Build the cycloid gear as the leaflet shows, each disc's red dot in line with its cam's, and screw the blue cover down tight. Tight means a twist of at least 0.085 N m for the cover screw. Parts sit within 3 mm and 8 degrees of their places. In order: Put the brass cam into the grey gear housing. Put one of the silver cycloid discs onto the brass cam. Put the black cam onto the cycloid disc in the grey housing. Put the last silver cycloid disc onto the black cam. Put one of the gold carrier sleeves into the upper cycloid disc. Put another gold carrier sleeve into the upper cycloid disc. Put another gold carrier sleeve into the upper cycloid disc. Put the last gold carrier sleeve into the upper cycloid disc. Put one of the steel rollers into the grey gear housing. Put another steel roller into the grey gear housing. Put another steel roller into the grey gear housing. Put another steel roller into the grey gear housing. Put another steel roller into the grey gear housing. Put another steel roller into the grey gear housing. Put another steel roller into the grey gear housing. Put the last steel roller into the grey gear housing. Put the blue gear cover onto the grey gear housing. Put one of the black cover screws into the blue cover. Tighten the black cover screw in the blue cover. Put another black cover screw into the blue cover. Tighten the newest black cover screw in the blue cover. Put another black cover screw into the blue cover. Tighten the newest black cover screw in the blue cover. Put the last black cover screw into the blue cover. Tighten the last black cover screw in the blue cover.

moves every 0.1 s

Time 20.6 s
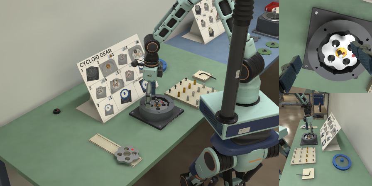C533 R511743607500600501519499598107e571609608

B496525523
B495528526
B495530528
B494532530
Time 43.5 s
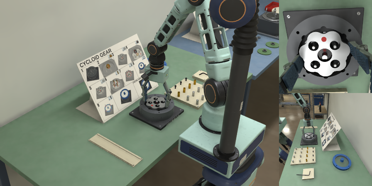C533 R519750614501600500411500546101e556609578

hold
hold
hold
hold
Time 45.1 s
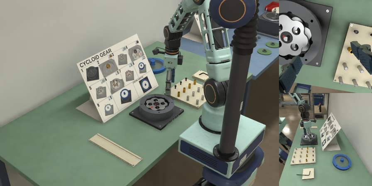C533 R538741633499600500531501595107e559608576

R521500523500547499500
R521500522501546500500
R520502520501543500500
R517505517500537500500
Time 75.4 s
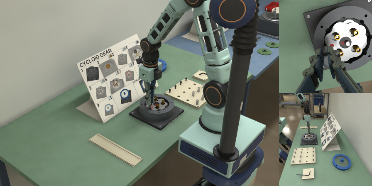C533 R512741604500600500562500578011e551604564

R500505500
R500509500
R500513500
R500513500
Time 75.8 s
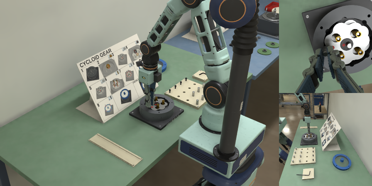C533 R511746604500600500562500578011e549606566

R500512500
R500508500
hold
hold
hold
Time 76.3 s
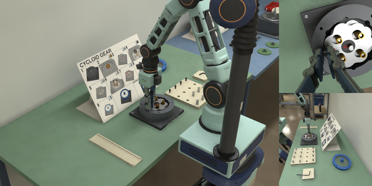C533 R511748604500600500562500578011e547607568

R500500500500500500514
hold
hold
hold
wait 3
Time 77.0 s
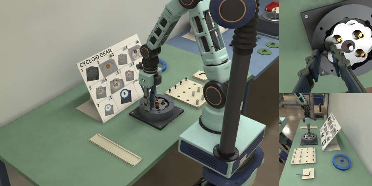C533 R511748604500600500562500578025e547607568

hold
R501494500
R501483500
R511477504
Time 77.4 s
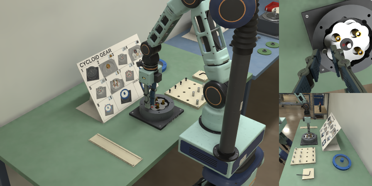C533 R512744604500600500562500578025e549606566

R529477512
R545485519
R555493524
R559499525
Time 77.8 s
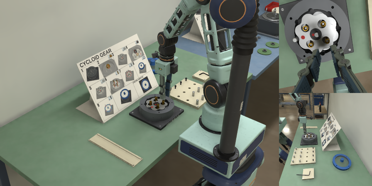C533 R532738612500600500562500578025e559602563

R560500525
R561500525
R560501525
R556506523
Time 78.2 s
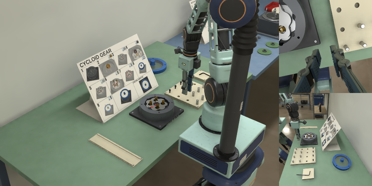C533 R559739623499600500562501578025e567602566

R548513520
R534523514
R516532507
R504533503
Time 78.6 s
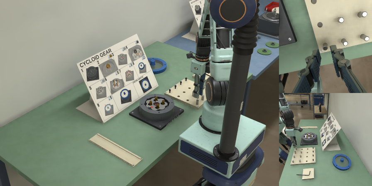C533 R571750628500600499562501578025e571607577

R499528500
R499518499
R499508500
hold
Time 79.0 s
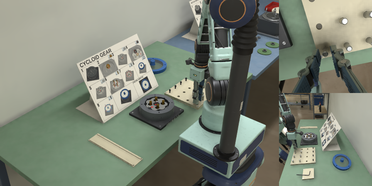C533 R570756628500600500562500578025e570610584

R500500500
hold
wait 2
R500500500500500500475
hold
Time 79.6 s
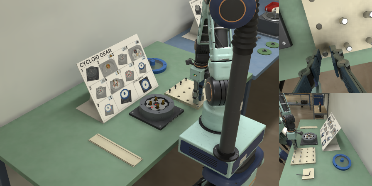C533 R571756628500600500562500578018e570610584

hold
hold
hold
hold
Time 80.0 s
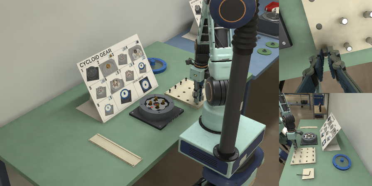C533 R571756628500600500562500578011e570610584

R500495500
R500486500
R500473500
R500460500
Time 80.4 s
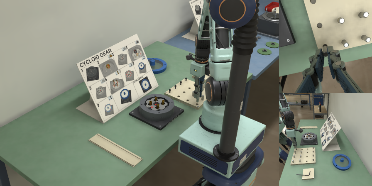C533 R571748628500600500562500578011e570607579

R491457500
R476462499
R460476497
R446490496
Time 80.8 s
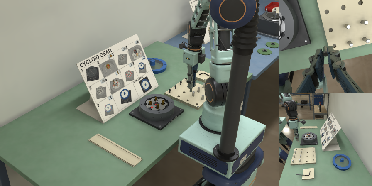C533 R558734627501600500562500578011e569602566

R438498495
R438501495
R438500495
R436500494
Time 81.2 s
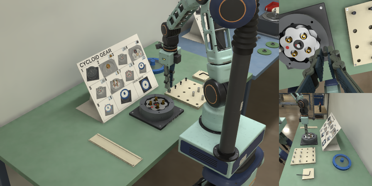C533 R531734625501600500562499578011e560604568

R440503494
R445509495
R459514497
R478517498
